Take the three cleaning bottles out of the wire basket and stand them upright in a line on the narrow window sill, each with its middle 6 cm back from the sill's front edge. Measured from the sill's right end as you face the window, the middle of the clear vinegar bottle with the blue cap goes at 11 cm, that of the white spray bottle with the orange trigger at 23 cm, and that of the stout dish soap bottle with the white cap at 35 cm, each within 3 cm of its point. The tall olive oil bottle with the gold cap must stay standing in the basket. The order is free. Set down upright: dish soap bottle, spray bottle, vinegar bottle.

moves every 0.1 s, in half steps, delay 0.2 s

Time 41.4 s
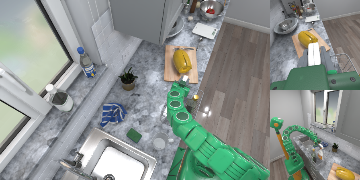C560 R571705386545536582588499452029e567652275

R448400471507488501500e534468474
R436406474507486501500e520474476
R424412477507484501500e505478482
R411424482506480499500
R405432487506476499500
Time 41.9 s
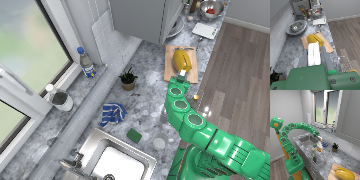C560 R556680378535537586593499462028e578641271

R399438490506474499500
R393440490504472498500
R389446492504470498500
R388448493504470500500e480490513
R388454493504468498500e479490518
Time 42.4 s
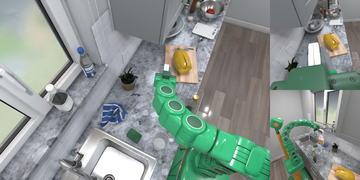C560 R530664375514536592599501484028e574637272

R383454492504466498500e478492520
R382456495505464498500
R382462495504464498500
R381462493503464497500
R379466494503462497500
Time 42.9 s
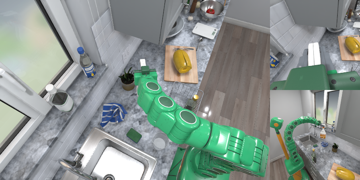C560 R500653374487535593599501513028e568634279

R376468496504460498500
R378472495504460498500
R381476493503462497500
R380476496502462499500
R378484497502460499500
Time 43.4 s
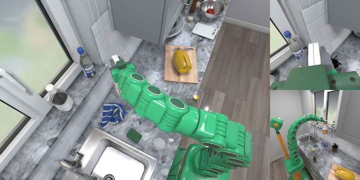C560 R468645373457535584589501545028e558634290

R376484496504460498500
R380494496503460497500
R380496496502460499500
R388502499502464499500
R399508499504466498500
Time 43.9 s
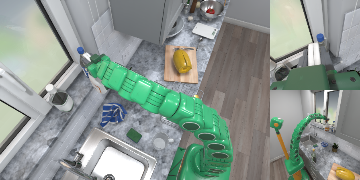C560 R434643374429535561566501575028e543640307

R414510498503472503500
R430514500503476501500e433552521
R444516496502480499500e438548512
R454508499502488505500
R471512499501490502500
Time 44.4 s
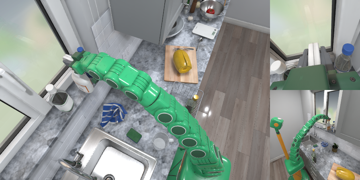C560 R416646375418535545548500588029e524653315

R485508491
R488496499
hold
hold
hold
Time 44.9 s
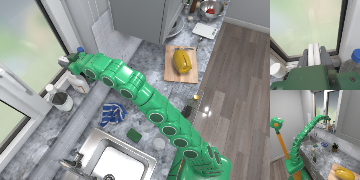C560 R412648375416536541544501590029e519657316

hold
R497496499
R496506495
R503508492498498496500
R498502501
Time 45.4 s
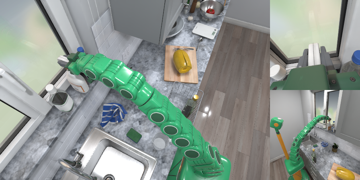C560 R412650375416536541544500590029e520656316

R501508493
R505510496
R496506500
R498510496
R500496500499500498500
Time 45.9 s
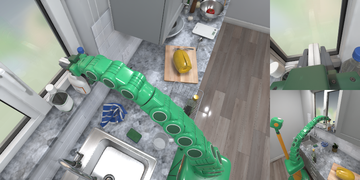C560 R411651375415532542544500590029e524655317

R500498500
R499498498499500498500
hold
hold
hold
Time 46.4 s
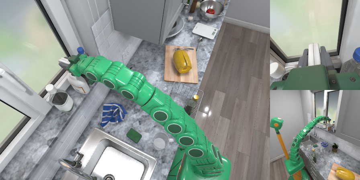C560 R411651375415532542544500590028e524655317

R502500499498500496526
R501500497
hold
hold
R500502500
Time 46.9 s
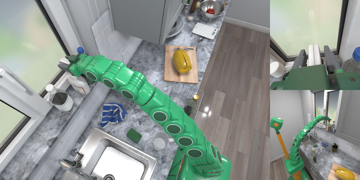C560 R411651375416534542544500590054e523655317

R509498496
R520492491
R538482481
R556476473
R570472465
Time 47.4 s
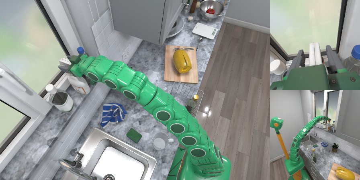C560 R415650373416534542544500590054e529652317

R577468462497498499500
R574470465
R564472472
R543484479
R531486486
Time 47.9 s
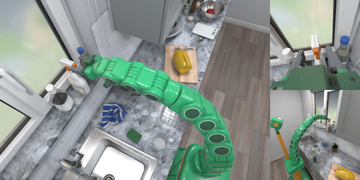C560 R434643364415533542544500590054e552640314

R515494494
hold
hold
R500500500
hold
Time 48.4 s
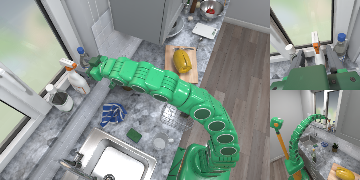C560 R438641362415534541544500590054e556638313

hold
hold
hold
hold
hold
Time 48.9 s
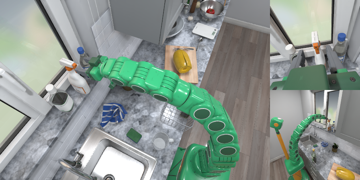C560 R438641362415534541544500590054e556638313

hold
hold
hold
hold
hold
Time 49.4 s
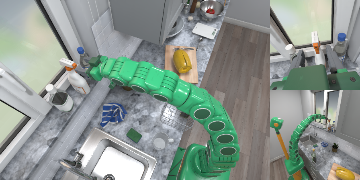C560 R438641362415534541544500590054e556638313

done
